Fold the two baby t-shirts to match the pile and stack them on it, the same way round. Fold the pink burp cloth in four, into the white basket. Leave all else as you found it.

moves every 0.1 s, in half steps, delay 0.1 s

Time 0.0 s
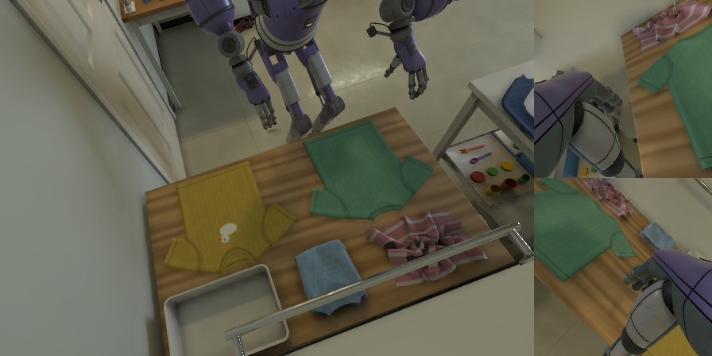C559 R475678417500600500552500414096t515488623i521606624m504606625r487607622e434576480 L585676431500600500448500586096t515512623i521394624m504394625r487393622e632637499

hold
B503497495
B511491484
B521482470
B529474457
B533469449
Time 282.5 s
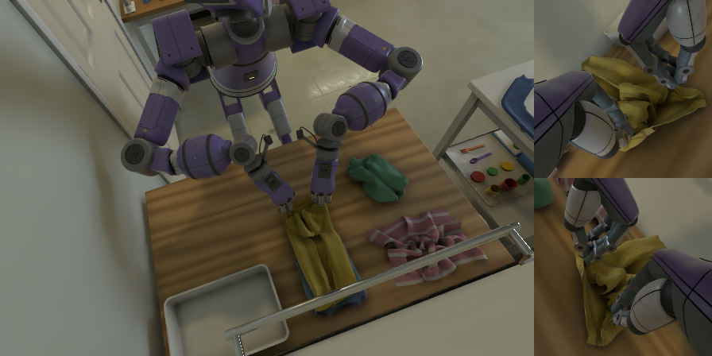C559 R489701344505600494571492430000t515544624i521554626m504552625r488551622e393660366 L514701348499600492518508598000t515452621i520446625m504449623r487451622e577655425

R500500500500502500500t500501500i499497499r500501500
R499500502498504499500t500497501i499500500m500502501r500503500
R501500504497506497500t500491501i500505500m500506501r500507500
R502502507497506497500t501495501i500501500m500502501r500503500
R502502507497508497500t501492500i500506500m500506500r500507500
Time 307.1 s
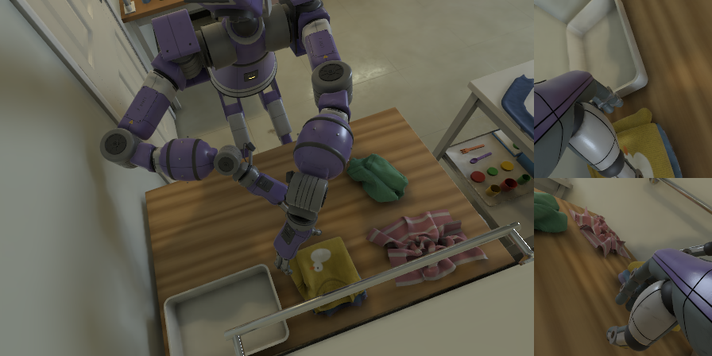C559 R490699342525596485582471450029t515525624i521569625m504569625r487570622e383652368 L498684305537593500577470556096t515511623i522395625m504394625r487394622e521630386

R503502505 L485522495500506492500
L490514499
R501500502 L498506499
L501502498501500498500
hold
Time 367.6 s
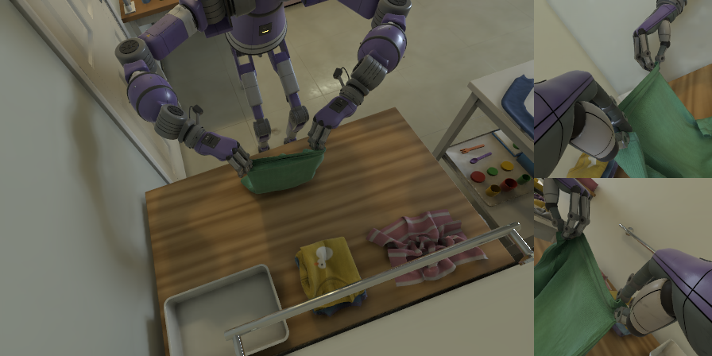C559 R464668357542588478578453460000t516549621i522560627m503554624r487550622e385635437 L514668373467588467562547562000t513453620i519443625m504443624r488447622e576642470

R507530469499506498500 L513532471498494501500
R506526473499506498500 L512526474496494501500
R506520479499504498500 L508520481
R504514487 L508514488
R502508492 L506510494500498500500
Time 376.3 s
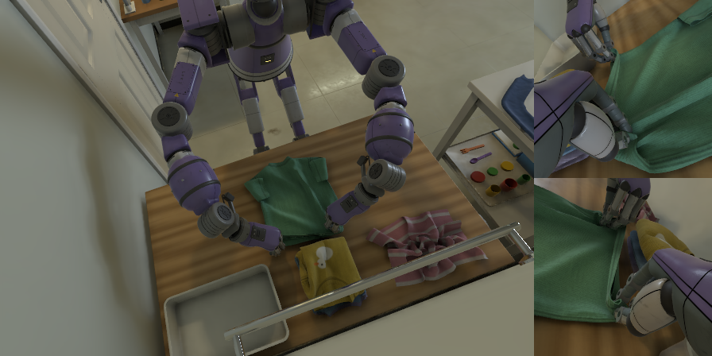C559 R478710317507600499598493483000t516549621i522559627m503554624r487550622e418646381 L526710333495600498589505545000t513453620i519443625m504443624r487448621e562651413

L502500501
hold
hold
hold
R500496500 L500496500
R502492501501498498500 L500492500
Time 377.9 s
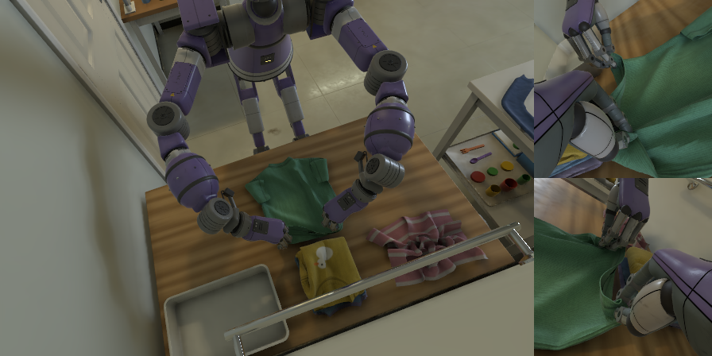C559 R485702319521598498597479488000t516549621i522559626m503554624r487550622e415646382 L524703332497600498589504546000t513453620i519443625m504443624r488451620e562646412

R523502507498496487500e504510499 L485502495501496498500t506478489i500519492
R525506508498496485500 L485504495501496498500
R525512508500496485500 L483506493501496496500
R519516506500498487500 L485508493501496496500m500508497
R515518505499498489500 L487512494501498496500i503520492r500501500
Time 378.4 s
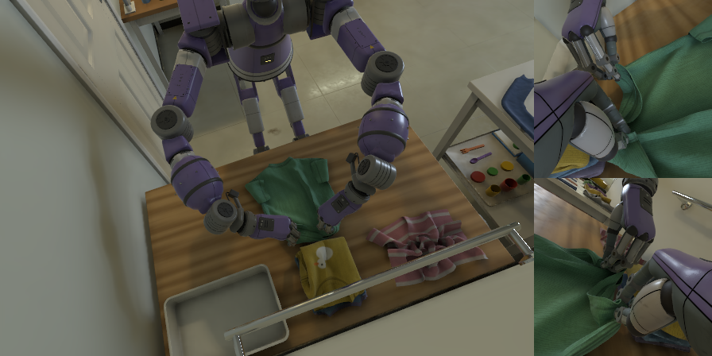C559 R492703321533594497594466492000t516549621i522559626m503554624r487550622e416650382 L520704330499600499587501550000t511453621i516443625m504442624r488451620e559646410

R513518506498498491500e508532507 L490516497503498497500
R511520505498498491500e509528505 L492518498503498497500t508477488
R508522502500498494500e511522503 L494518498501498496500m501509496
R506516502499498496500e512516502 L496516499501498496500
R504512501e510514503 L496512499i503520491
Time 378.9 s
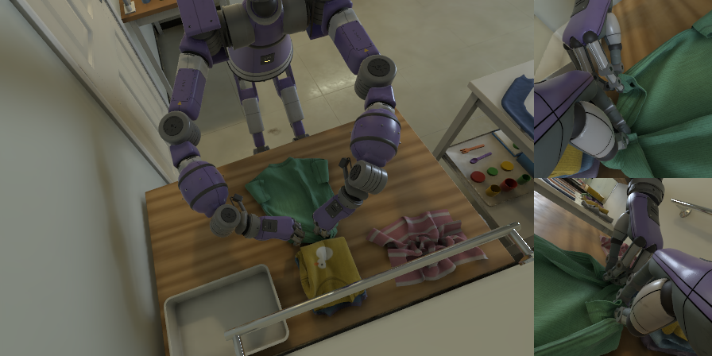C559 R495708322541591497591459494000t516549621i522559626m503554624r487550622e419657383 L518708329502600501586498551000t511454621i517443625m503443625r488452620e555647409

Re504508501
hold
hold
hold
hold
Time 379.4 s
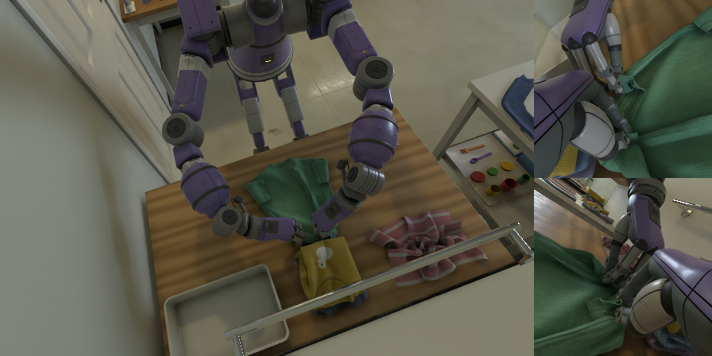C559 R496709322542591497591458494000t516549621i522559626m503554624r487550622e420659384 L517709329503600501585497552000t512454621i519443625m503443625r488452620e554647409

L498498499502500501500t505486493i501513494m501504497r500496501
Lt504504500i502501498m501497499r500488502
Lt503516503i502493500m500492501r500484502
Lt502519504i501491500m500492501r500487501
Lt501518503i500491501
Lt500507501i500496500m500498500
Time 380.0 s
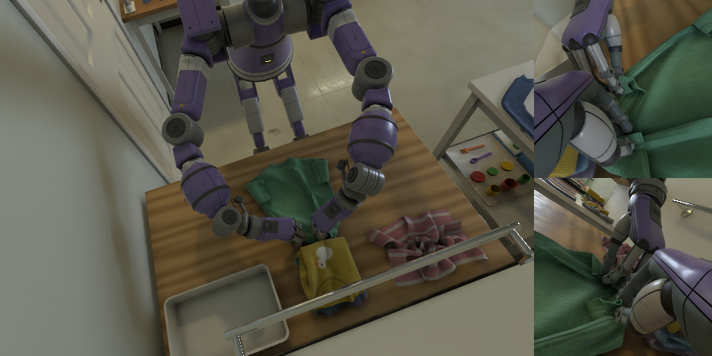C559 R496709322542591497591458494000t516549621i522559626m503554624r487550622e420659384 L517709329503600502585496552014t515466623i521438625m504436625r488437622e553647408

L500496500m500499500r500498500
L500486500
L499474502t500501500i500498500m500498500r500497500
L499466504
L494462513t500505500i500495500m500495500r500495500
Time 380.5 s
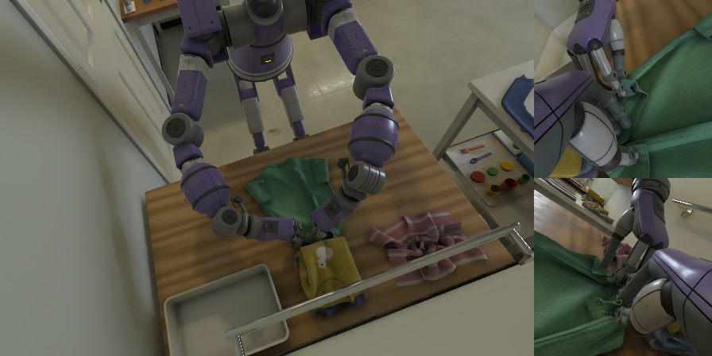C559 R496709322542591497591458494000t516549621i522559626m503554624r487550622e420659384 L517706329503600502585496552025t515473624i521434625m504433625r488433622e554646408

L488460526498502499500t500505500i500495500m500495500r500495500e540468512
L482462540
L475466555499506502500t500506500i500494500m500494500r500494500
L471478560501508502500t500504500i500496500m500496500r500496500
L469488560501508502500t500507500i500493500m500493500r500493500
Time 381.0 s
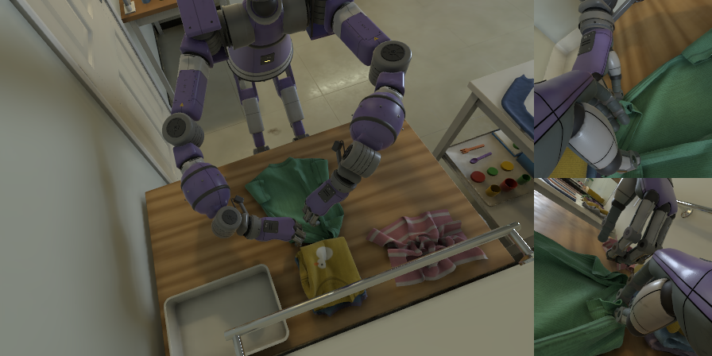C559 R496709322542591497591458494000t516549621i522559626m503554624r487550622e420659384 L513696337503600501586497550037t515479624i521427625m504427625r488426622e565639412

L470498558499506502500t500503500i500497500m500497500r500497500e529488515
L469502555499506502500t500507500i500494500m500494500r500494500e523488513
L469506555501508502500t500504500i500497500m500497500r500497500e519494512
L467510555501510502500t500506500i500495500m500495500r500495500e515498511
L467512553499508502500t500503500
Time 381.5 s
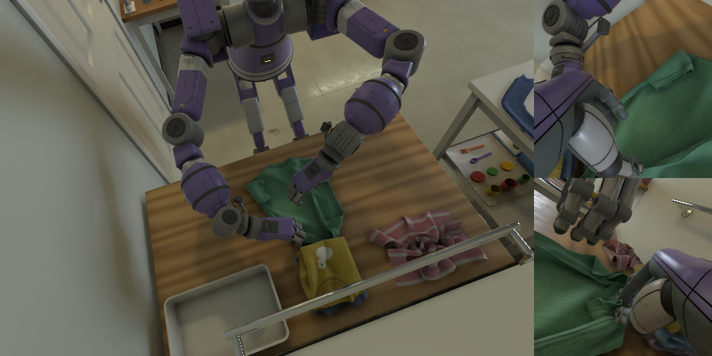C559 R496709322542591497591458494000t516549621i522559626m503554624r487550622e420659384 L504695353502600500590498544053t515487624i521419625m504419625r488418622e573636417

R500500500 L467514555499508502500t500504500i500496500m500495500r500496500
L469518555501508502500t500503500i500497500r500497500
L469518553502508501500t500504500i500496500m500497500r500496500
L472522550500508500500t500504500i500496500m500497500r500496500e500500500
L472530550500510500500e500504500
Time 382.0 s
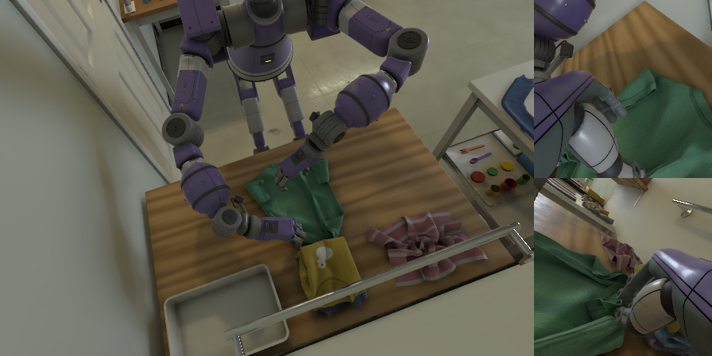C559 R496709322542591497591458494000t516549621i522559626m503554624r487550622e420659384 L495700368501600500593499537065t515493624i521413625m504413625r487412622e575636419

L476536545500508500500m500498500e498512499
L483538535502506501500e498516499
L489534522
L497530511
L498520506
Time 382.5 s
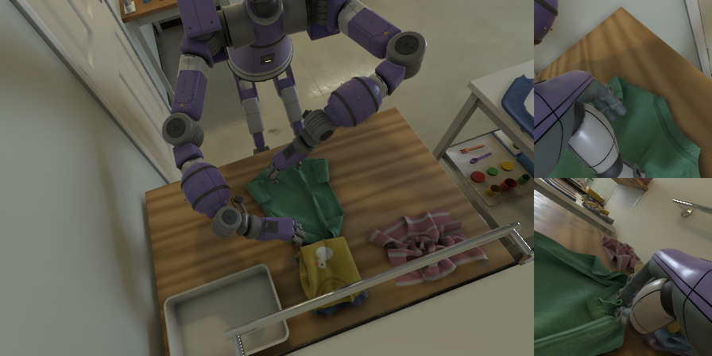C559 R496709322542591497591458494000t516549621i522559626m503554624r487550622e420659384 L490709377500600500595499532069t515495624i521411625m504411625r487410622e575640419

L499510502
hold
hold
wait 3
L500502500
L500504500
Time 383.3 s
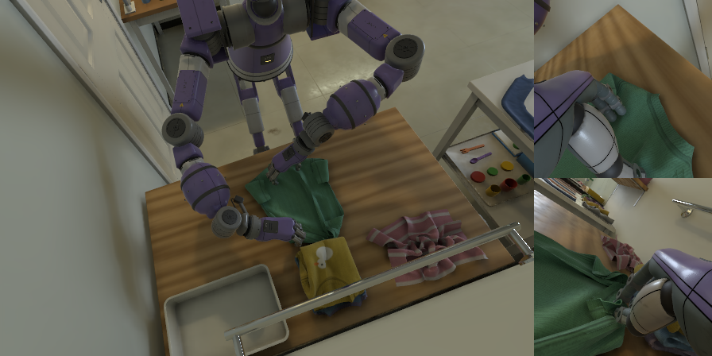C559 R496709322542591497591458494000t516549621i522559626m503554624r487550622e420659384 L490711378500600500595500532070t515495624i521411625m504411625r487410622e574641419

L500506500
L501508498
L501508498
L500506500
L500506500
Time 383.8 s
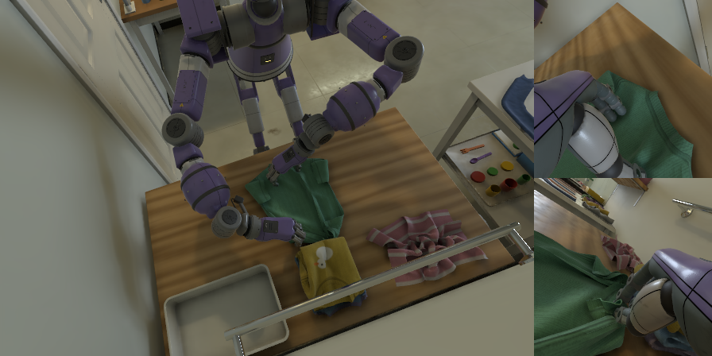C559 R496709322542591497591458494000t516549621i522559626m503554624r487550622e420659384 L490712377500600500595500532069t515495624i521411625m504411625r487410622e574642419

L500506500
L500506500
L500500500
L500500500500500500500
L500500500
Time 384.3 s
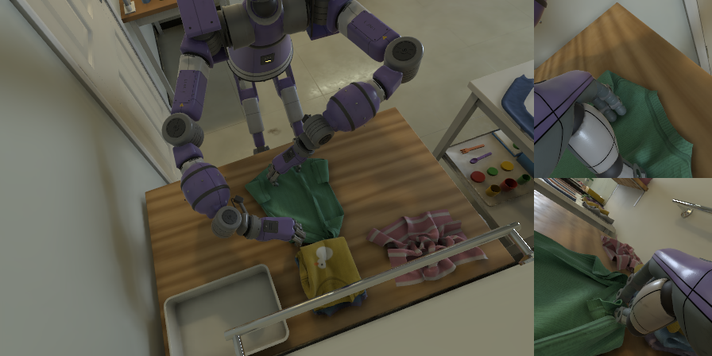C559 R496709322542591497591458494000t516549621i522559626m503554624r487550622e420659384 L490713377500600500595500532070t515496624i521411625m504411625r487410622e574642419

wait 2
Lm501499500
R500498500
R498494499499502502500 L500502500
R496490499501506504500 Lm500499501
R496488499502508507500 L499502502
R492486498502512509500 L499502504
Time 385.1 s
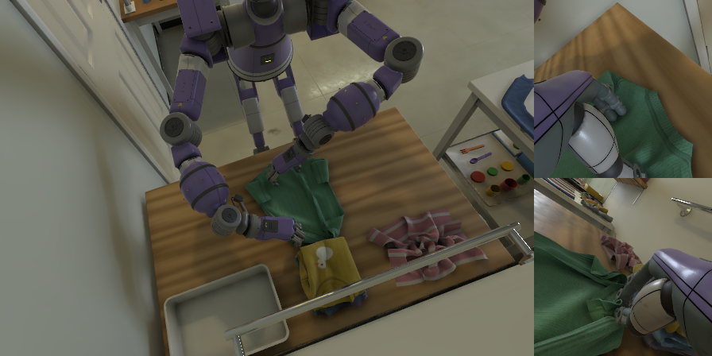C559 R495708322540591497591459492000t516549621i522559626m503554624r487550622e418658384 L490713377500600500595500532070t515496624i521411625m505411625r487410622e574642419

R489486495501514511500 L498504506
R485488493501516511500 L497504510
R485490493501518511500 L497502511
R484492491503518509500 L497502511501502498500
R484494491503518509500 L497504511
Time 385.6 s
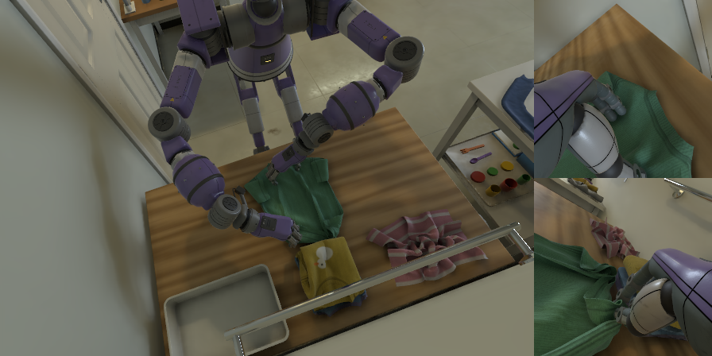C559 R492705320531595493593468479000t516549621i522559626m503554624r487550622e412652384 L489713379500600500595500532070t515496624i521411625m504410626r487410622e575642419

R482498490503518511500 L495504511
R483500493503518511500 L495504511
R483504493505518510500 L495504511m500500499
R484504491505518510500 L497502511
R484506491503518509500e502468494 L497502510
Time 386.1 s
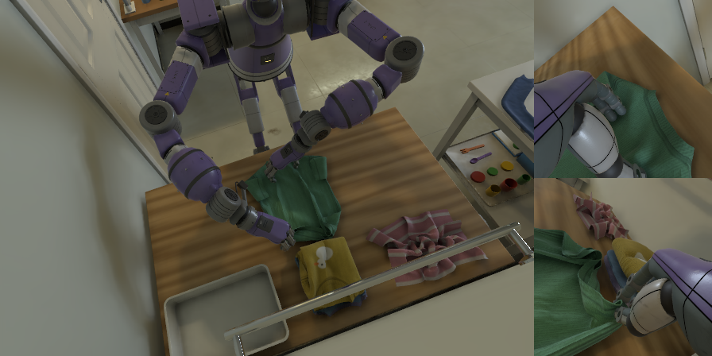C559 R487705318521598492590478463000t516549621i522559626m503554624r487550622e409645383 L488713381500600499595500531070t515496624i521411625m504410625r487410622e575642419

R486506492503518509500 L495502509
R487508494505516510500 L495502511m500501501
R487510494505516510500 L495502511500500500500
R488512492505518510500 L497502510t501500500i500500501
R491512495506516508500 L497502510
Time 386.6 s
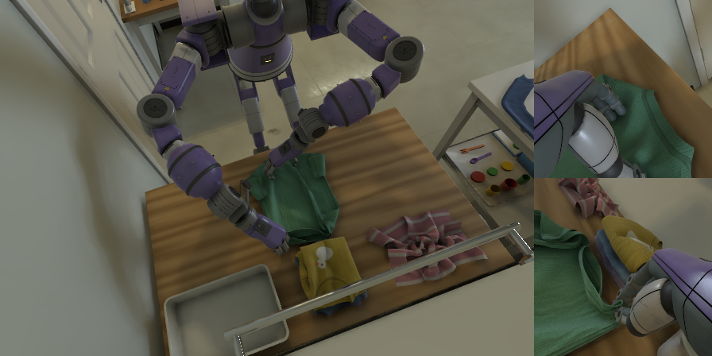C559 R482707316510599494584488447000t516549621i522559626m503554624r487550622e411637382 L487713384500600499595500531070t515496624i521411625m504411625r487410622e575642419

R493510496504512507500 L497502510
R495508496503510505500 L496502507
R497504497501506504500 Lm501500500
R498504499501502502500 Li500500499
hold
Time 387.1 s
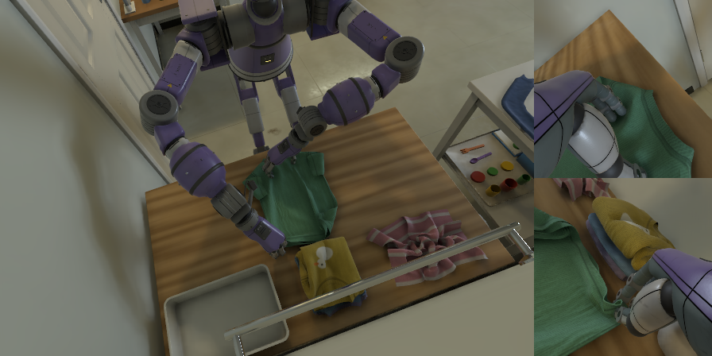C559 R481709315504600496579494439000t516549621i522559626m503554624r487550622e413635381 L486713385500600499595500531070t515496624i521411626m504411625r487410622e575642419

R500500500
hold
hold
L502492501t500499500i500501500r500501500
L502480499501498502500t500498500i500502500m500502500r500502500
L504468495498494506500t500492500i500506500r500507500
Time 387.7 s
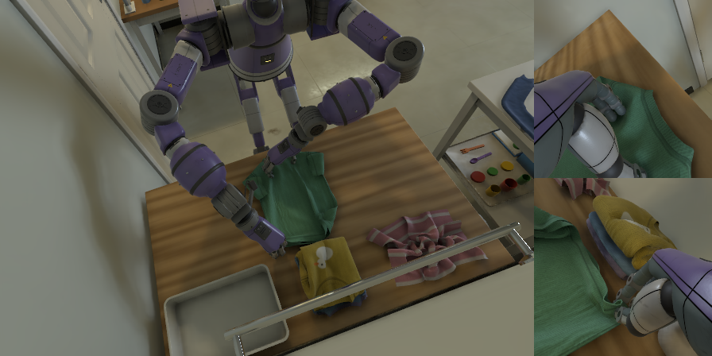C559 R481710315504600497579495439000t516549621i522559626m503554624r487550622e413635381 L486712386500600500595500532070t515495624i521411625m504411625r487411622e575641419

L507464492498492508500t500485500i500510501m500505500e517482512
L512468487497488510500t500499500i500502500m500502500r500501500e521484515
L516474482497482511500t500496500i500504500m500503500r500503500
L522478477493478515500t500504500i500498500m500502500r500500499
L525480474493476517500t500500499i500501500m500503500r500502500
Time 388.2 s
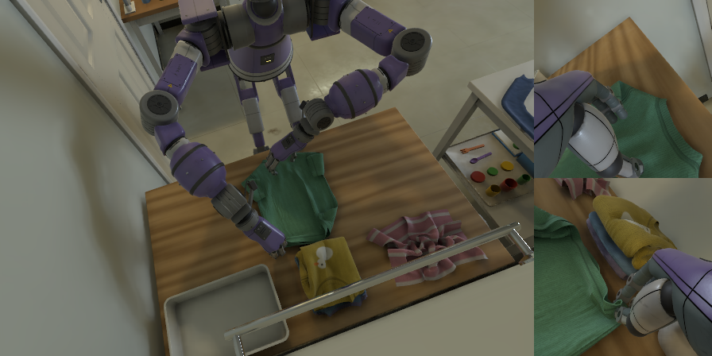C559 R481710315504600497579495439000t516549621i522559626m503554624r487550622e413635381 L489704382491600496590509542055t515487625i521418625m504415625r487417622e581640424

L528484471491474516500t500498500i500502500m500501500r500501500
L528486469491470516500t500492500i500506500m500502500r500503500
L531490468490470514500t500499500i500501500m500501500
L531494468488468513500t500492499i500504499m500504499r500503500
L527496473488470513500t500501500i500501500m500502500
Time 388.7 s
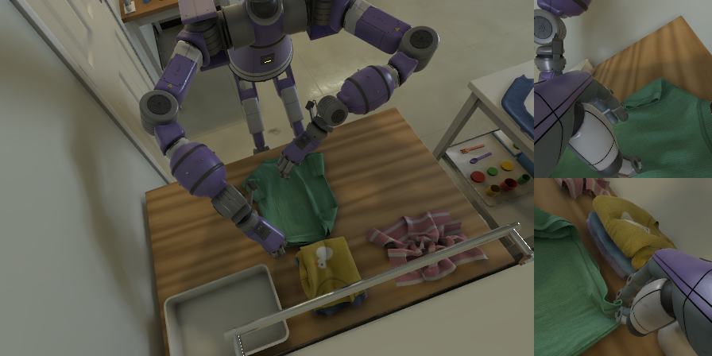C559 R481709315504600497579495439000t516549621i522559626m503554624r487550622e413635381 L496700374480597484574526562049t515484624i521421625m504418625r488420621e588648434

L526498475488472513500t500498500i500502500m500501500r500503500
L526500477486472511500t500492499i500506500m500503500r500502500
L525504480486472511500t500500501i500502500m500505500r500502500
L526504485487472509500t500496500i500502500m500502500
L526504485487472509500t500503500i500499500m500501500r500502500
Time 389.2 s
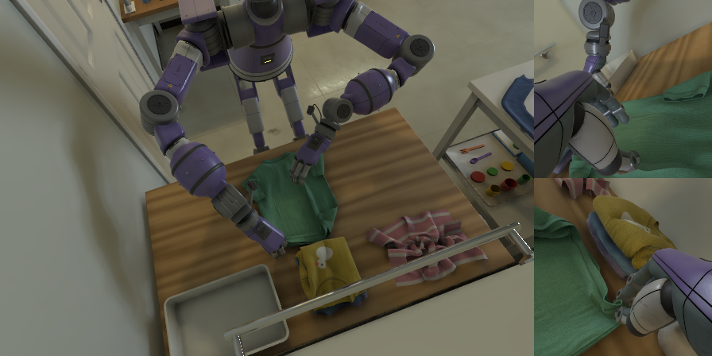C559 R481709315504600497579495439000t516549621i522559626m503554624r487550622e413635381 L502699367477592469554539574038t515477624i521427625m504422625r488423622e590658441

L526504485485472508500t500502500m500502500r500502500
L526506485486472506500t500502500i500501500r500503500e492544527
L522506484486472506500t500498500m499500500r500502500
L518504482484472506500t500491499i500504500m500501500r500502500
L517508478484472504500t500498500i500501500
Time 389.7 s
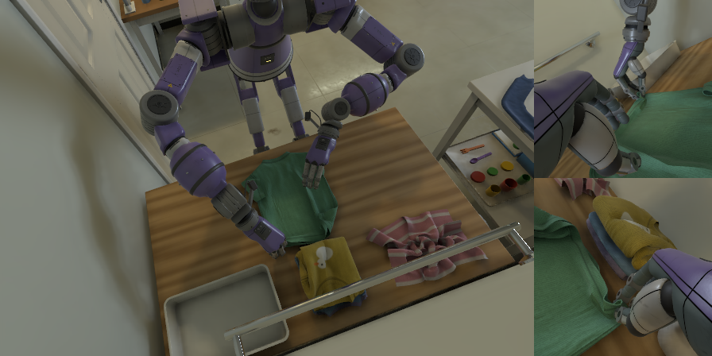C559 R481709315504600497579495439000t516549621i522559626m503554624r487550622e413635381 L510700363481586452531552580039t515480624i521427625m504425625r488426622e588671449

L516508474484474504500t500493499i500504500m500503500r500501500
L514510469484474504500t500503500i500499500m500503500
L511512464483474501500i500500501m500502500r500501500
L510512461483476501500t500504501i500499500e460536494
L509512463485480500500
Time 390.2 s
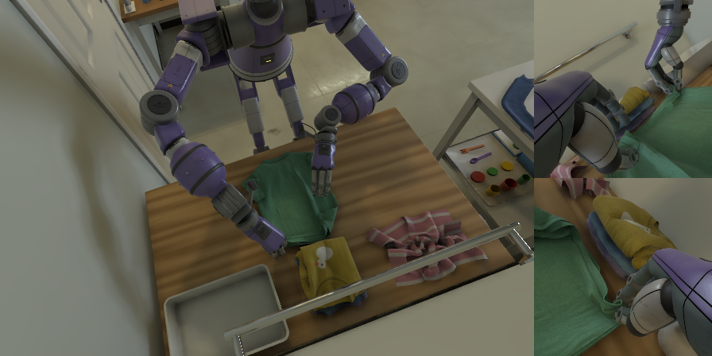C559 R481709315504600497579495439000t516549621i522559626m503554624r487550622e413635381 L514702354492577437509564576033t515476624i521429625m504428625r488427622e580684451

L507512469489484501500
L504508478492488500500
L502504488
hold
hold
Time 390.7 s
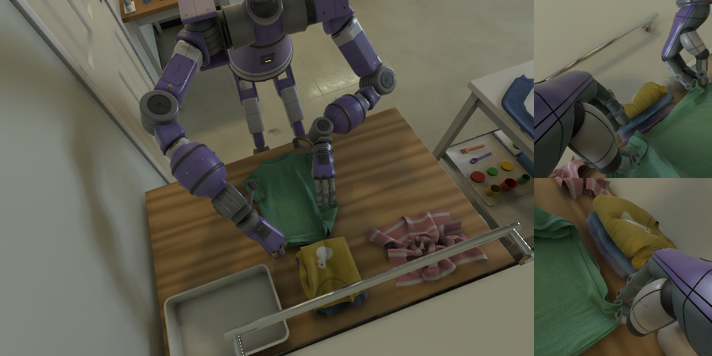C559 R481710315504600497579495439000t516549621i522559626m503554624r487550622e413635381 L516704347500571430500570571034t515478625i521429625m504428625r488428622e573689449

hold
L502498499502504501500m500501500
L505498497504508501500
L507496498508514500500
L507496498511518499500t500499499i500499500m500499500r500501500
L508496494513522498500t500499500i500501500m500500501
